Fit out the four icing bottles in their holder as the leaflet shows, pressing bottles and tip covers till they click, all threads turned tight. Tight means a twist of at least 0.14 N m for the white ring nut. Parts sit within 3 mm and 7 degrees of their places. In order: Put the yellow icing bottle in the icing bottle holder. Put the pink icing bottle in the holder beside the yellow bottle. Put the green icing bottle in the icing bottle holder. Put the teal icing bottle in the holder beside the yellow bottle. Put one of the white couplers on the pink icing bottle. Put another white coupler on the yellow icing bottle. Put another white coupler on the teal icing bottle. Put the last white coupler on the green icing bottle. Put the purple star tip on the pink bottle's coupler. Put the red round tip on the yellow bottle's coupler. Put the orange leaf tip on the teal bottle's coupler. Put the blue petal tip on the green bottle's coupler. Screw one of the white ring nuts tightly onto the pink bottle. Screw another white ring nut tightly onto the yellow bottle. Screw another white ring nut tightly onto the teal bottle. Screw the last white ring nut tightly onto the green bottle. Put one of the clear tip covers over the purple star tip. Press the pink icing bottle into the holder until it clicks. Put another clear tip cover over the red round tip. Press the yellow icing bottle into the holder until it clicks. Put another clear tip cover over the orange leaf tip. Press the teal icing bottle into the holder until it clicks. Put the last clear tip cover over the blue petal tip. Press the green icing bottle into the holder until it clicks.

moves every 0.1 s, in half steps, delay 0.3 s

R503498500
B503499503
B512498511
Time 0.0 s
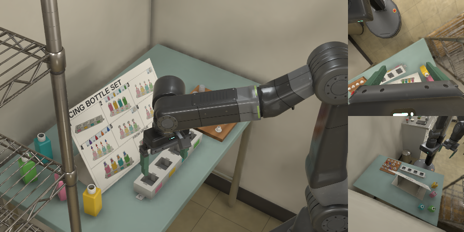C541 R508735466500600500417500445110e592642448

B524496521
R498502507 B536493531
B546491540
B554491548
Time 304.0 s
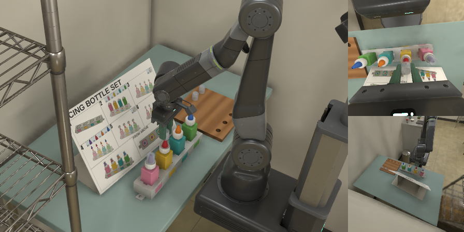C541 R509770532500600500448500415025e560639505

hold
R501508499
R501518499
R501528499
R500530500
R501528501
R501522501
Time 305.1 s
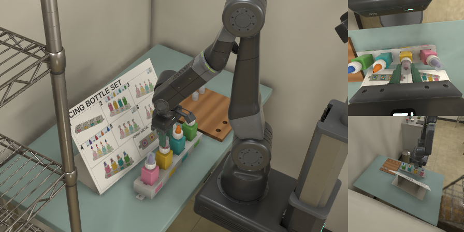C541 R509779532500600500448500415025e550641507

hold
R500514500
hold
hold
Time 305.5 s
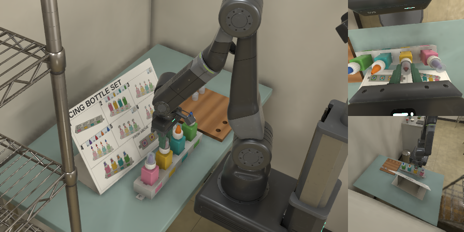C541 R509779532500600500448500415025e549641507

R501508499
R501504499
R500500500
R500496500
R500494500
hold
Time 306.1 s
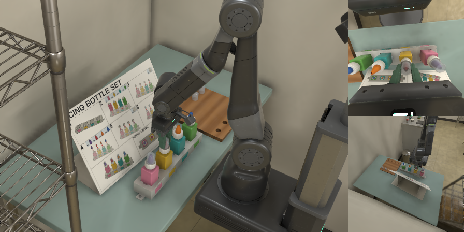C541 R509779531500600500448500415025e549641507

hold
hold
R503494500
R503488500
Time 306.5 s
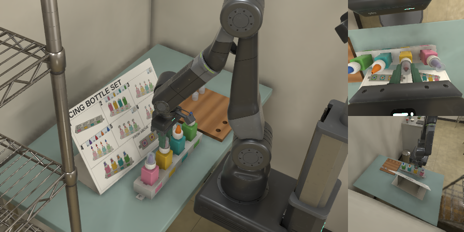C541 R509779531500600500448500415025e550641507

hold
R500496500
hold
hold
hold
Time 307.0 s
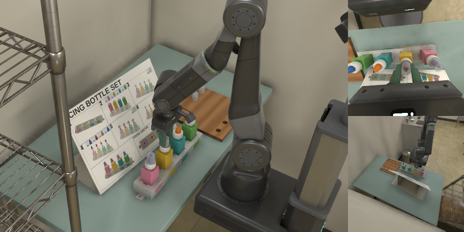C541 R509777531500600500448500415025e552640507

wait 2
R501504499
R501510499
R500508500
R501502501500500500533
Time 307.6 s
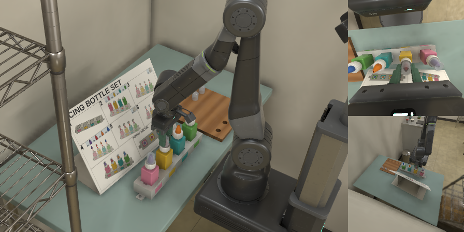C541 R509778531500600500448500415025e551640507

hold
hold
hold
hold
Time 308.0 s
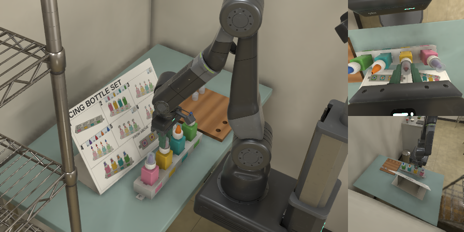C541 R509779532500600500448500415025e550641507

hold
R500502500
R500514500
R500528500
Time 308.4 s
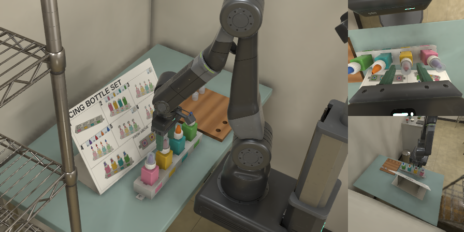C541 R509779532500600500448500415058e550641507

R500546500
R500558500
R501550499
R501530499
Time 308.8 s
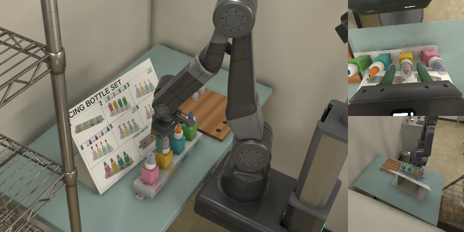C541 R509785532500600500448500415058e542643508

R503514500
hold
hold
R500498500500502500460
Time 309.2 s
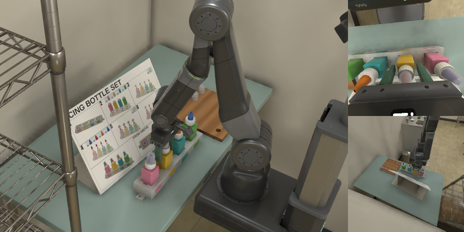C541 R509793532500600500448500415058e532647511

R500498500500502500460
R501500499500500500460
R501500499
hold
R500498500500500500460
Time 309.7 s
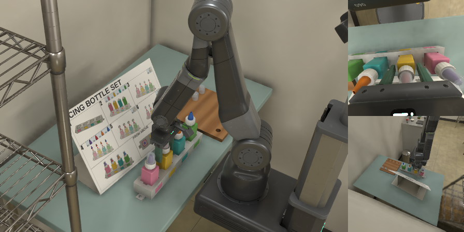C541 R509793532500600500447500415058e532647511

R501498501500500500490
R501492501501500501490
R501486499501500501490
R501488499500500500500
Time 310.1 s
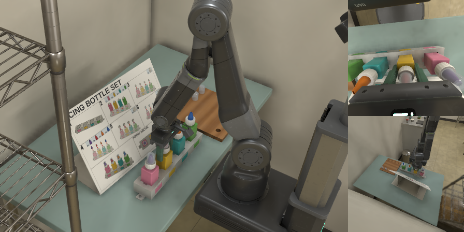C541 R509793532500600500447500415044e531647511

hold
R500504500
R500510500
R500512500
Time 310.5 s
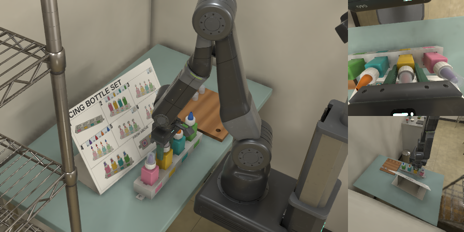C541 R509791531500600500447500415044e534646510

R501512501
R501512501
R500514500
hold
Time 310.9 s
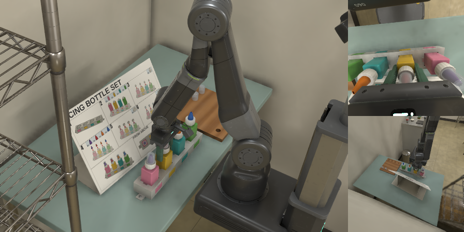C541 R509793531500600500447500415044e531647511

R500512500
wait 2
R500508500
R500504500
R500498500
R500494500
